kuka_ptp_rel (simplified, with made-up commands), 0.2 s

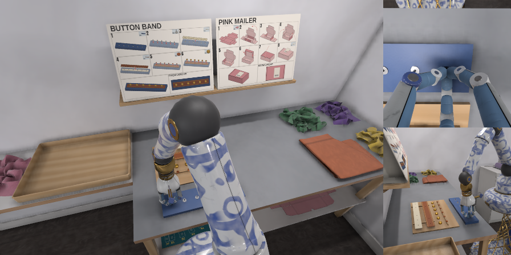R joints -15 34 3 118 2 38 -44, 398 118 38, -18 0 -98, 50 86 -10, 0, tips 0 -8 146, 6 3 146, -7 3 146. Torso joints 496. Base. Head -15 41. Camera 22 130 768, 73 -19 -66, -26 -97 0

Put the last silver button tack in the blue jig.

PTP_REL {A1 -0.77, A2 -1.71, A3 -0.39, A4 3.33, A5 -0.53, A6 -5.13, A7 0.77}
